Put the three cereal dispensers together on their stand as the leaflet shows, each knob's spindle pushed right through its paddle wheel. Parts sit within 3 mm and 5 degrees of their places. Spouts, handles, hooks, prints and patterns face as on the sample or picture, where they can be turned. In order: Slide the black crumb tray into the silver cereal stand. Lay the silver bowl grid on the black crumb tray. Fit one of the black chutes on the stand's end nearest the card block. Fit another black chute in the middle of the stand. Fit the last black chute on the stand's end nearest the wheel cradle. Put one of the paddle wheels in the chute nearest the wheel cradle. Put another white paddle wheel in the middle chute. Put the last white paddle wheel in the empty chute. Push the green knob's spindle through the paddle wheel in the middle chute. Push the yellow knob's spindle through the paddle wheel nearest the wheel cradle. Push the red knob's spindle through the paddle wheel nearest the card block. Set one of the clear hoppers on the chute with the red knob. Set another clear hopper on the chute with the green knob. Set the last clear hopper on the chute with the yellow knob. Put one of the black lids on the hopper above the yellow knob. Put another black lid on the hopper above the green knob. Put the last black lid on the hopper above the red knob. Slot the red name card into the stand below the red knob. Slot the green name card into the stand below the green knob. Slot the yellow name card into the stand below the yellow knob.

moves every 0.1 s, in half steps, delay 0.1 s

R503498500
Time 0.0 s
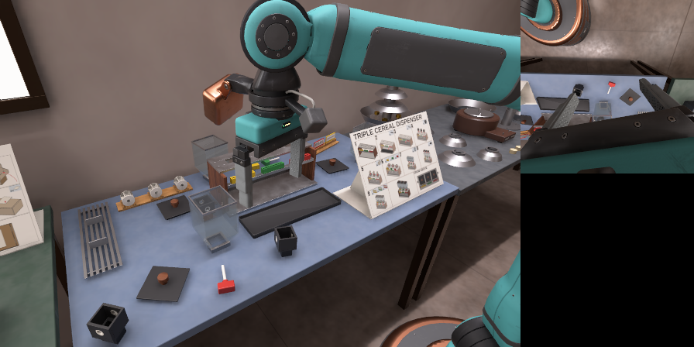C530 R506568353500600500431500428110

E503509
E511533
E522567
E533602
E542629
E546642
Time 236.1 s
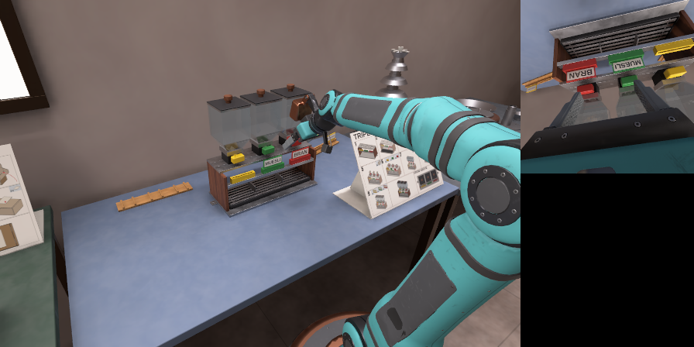C530 R533608488460572557418500442092

R608470597497496498500
R605482614500496497500
R600490624
R597494628501496498500
R589500631498496499500
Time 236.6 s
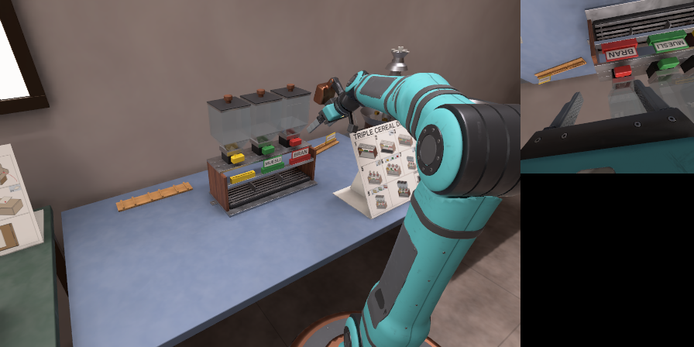C530 R555602510459573554421500439092

R580508635498494499500
R571516640498494499500
R563522642500494500500
R557524645501494498500
R553528643501494498500
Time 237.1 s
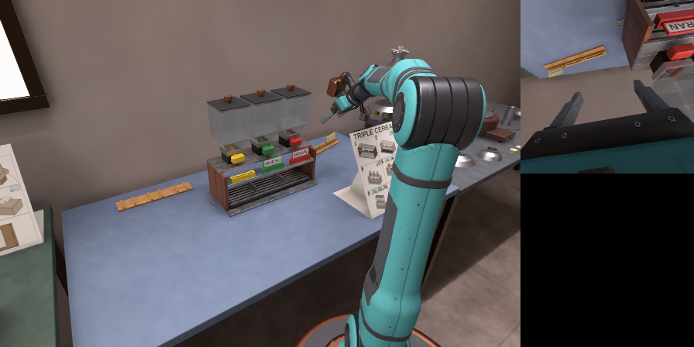C530 R571605539456574551423499436092

R553536639501494498500
R548548634502494501500
R546566626
R542582618503496503500
R539596614506498503500
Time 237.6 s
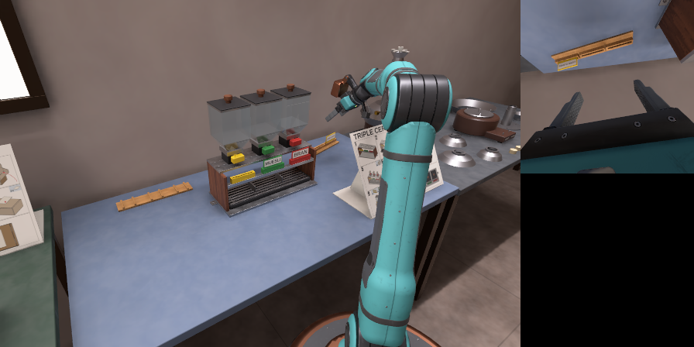C530 R581615568454574549426499432092

R536602612506498503500
R535604609506500503500
R536604608504500504500
R534598601504500504500
R531588592504498504500
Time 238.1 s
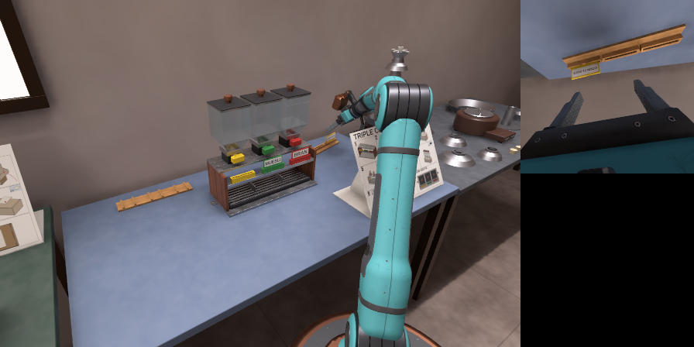C530 R589637591452572551427500431092

R523568571
R517546549504500501500
R509522525
hold
R501498501
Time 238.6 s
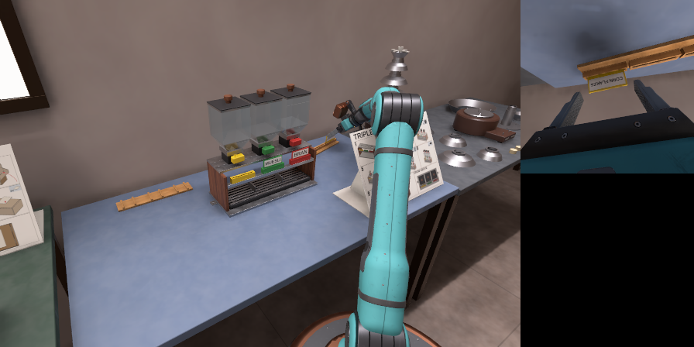C530 R593650604451570552428500431092

hold
hold
R496502502500498500497
R490508504501496501500
R483518512
R480526517501496501500
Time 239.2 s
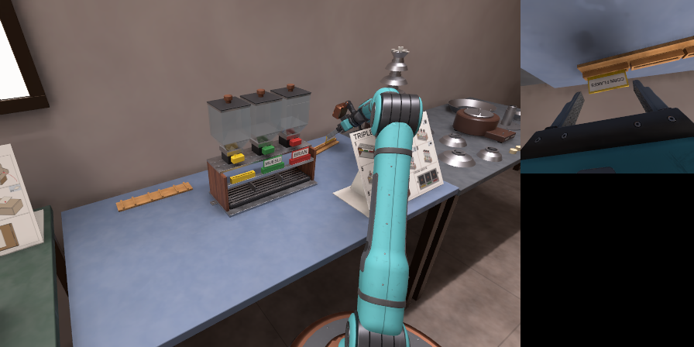C530 R592651605450569552428500430089

R480524517
R485518513
R492506506
R496500501500500500500
hold
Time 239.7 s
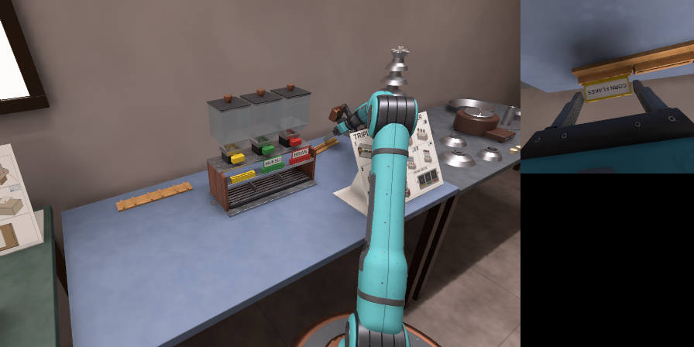C530 R589655608449569551429500429089

hold
R500496497
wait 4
R500494497
hold
hold
R500496497500500500460
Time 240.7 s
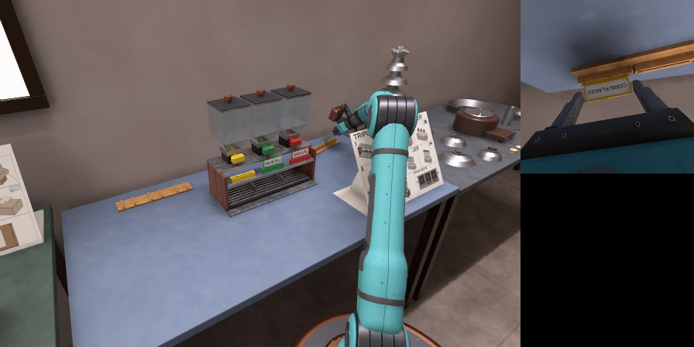C530 R589655608449569551429500429089

R500496497500500500460
R500496497500500500460
R500496497500500500490
R500496497500500500490
R500496497500500500490
R500492497
R500484497
R497468492
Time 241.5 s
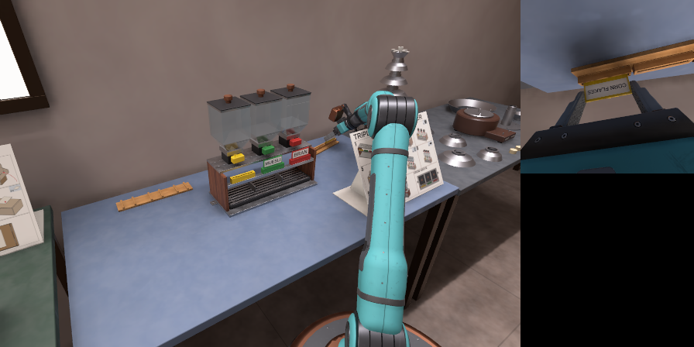C530 R589655608449569551429500429079

R493446482
R486424460
R479402439500502500500
R472390421500504500500
R467382408
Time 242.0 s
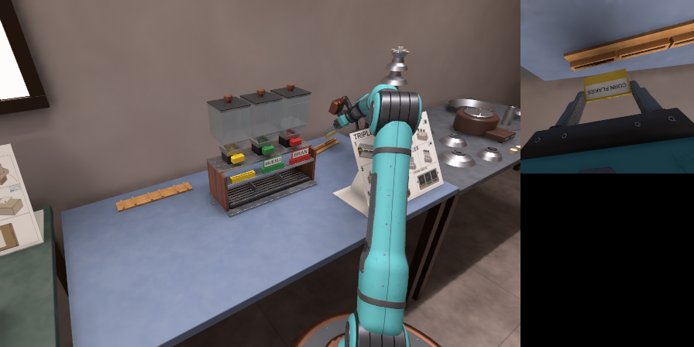C530 R586642602449569551429500430079

R464380403500504500500
R464380402500504500500
R464380399500504500500
R465378398500504500500
R464378398
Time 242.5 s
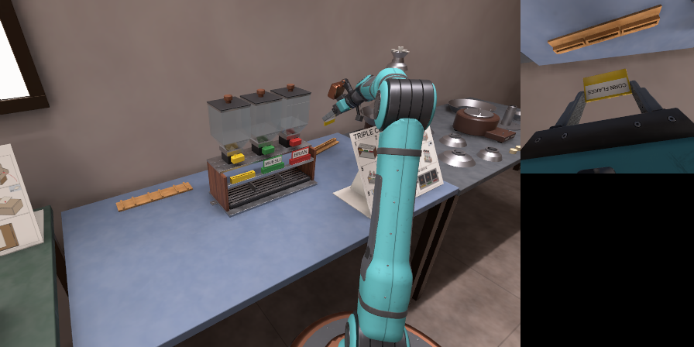C530 R579618582451569553427500432079

R463378398500504500500
R464380400
R464380400500504500500
R464380399
R464378399500504500500
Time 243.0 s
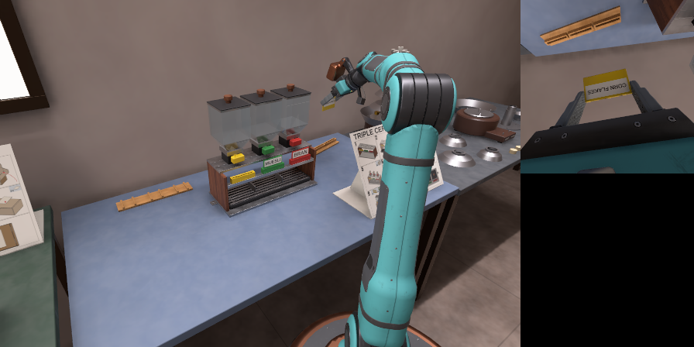C530 R571593561452569554425500434079

R465378398
R464378398500504500500
R463380398500504500500
R463380398500504500500
R459390399500504500500
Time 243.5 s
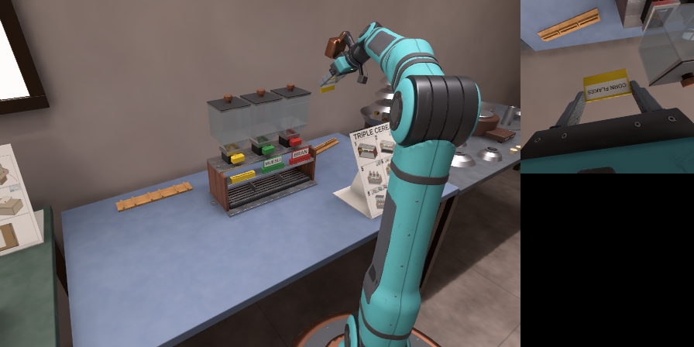C530 R564569541454569556423500436079

R455408401
R444444403500504500500
R436486407
R423530411500504500500
R414562412499504502500
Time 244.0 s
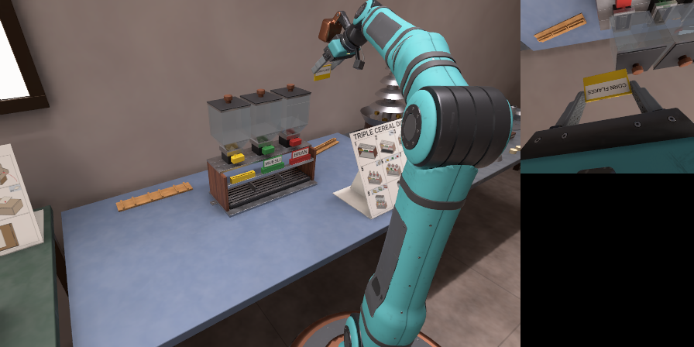C530 R553556521456569557421500439079

R408582413499504502500
R407590414500504500500
R406592415500504500500
R404592414500504500500
R405592416500504500500
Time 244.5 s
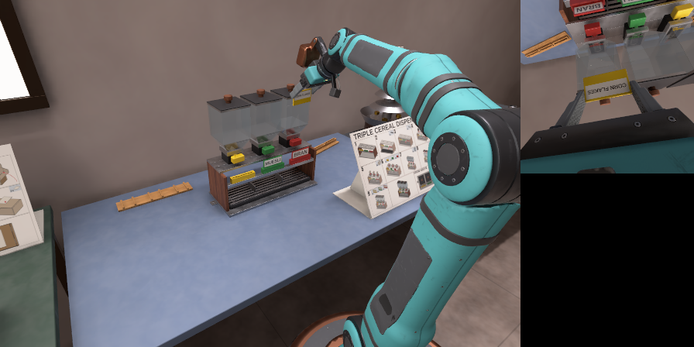C530 R534573504458569559419500441079

R406592415500504500500
R406592414500504500500
R406594415499504502500
R405594416499504502500
R406594417499504502500
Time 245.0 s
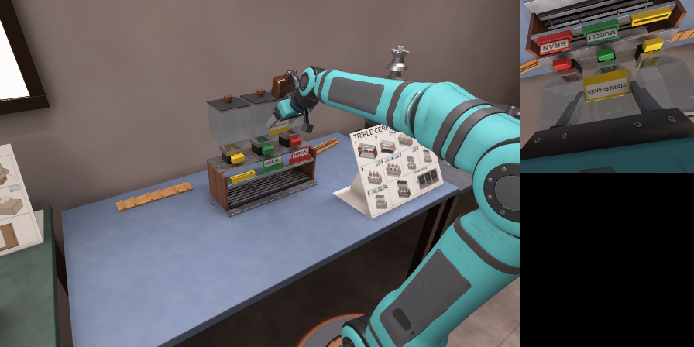C530 R514593486460569560417500444079

R407592416
R408590421500504500500
R412582436
R420574461
R434560489499502502500
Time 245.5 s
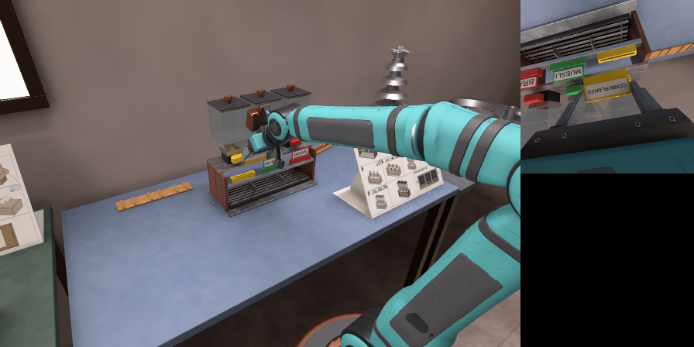C530 R495612471462569562415501447079

R447544517
R461528528
R474516531
R485508521
hold
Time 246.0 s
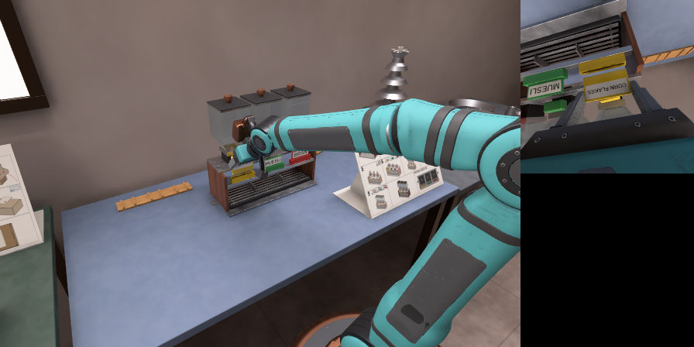C530 R485620474462569561415500448079

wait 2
R503498499
hold
R503500499
R503502499
R502508501498498499500
R502516501
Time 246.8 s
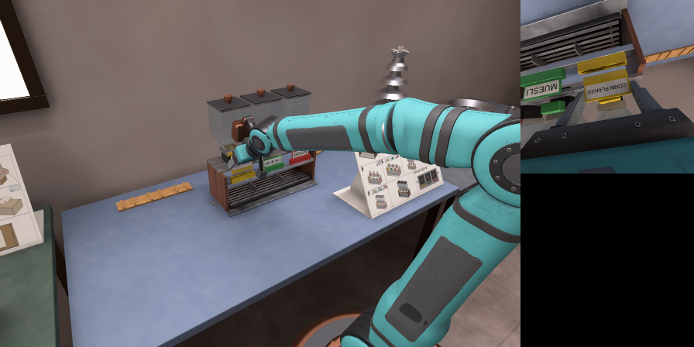C530 R484621475462569562415500448079

R502522501
R503526499
R503524499
R503520499
R501512498
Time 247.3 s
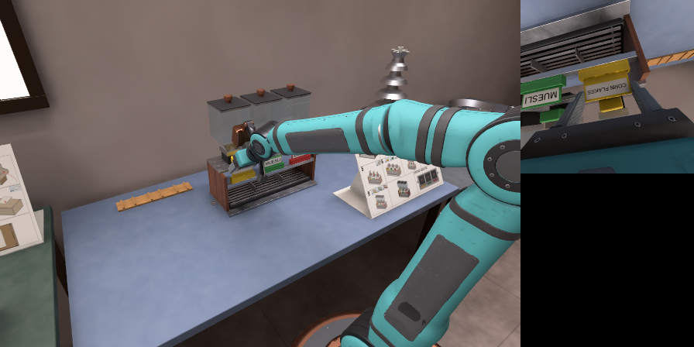C530 R484626476462570561415500447079

R501506498
hold
hold
R501500498500500500513
hold
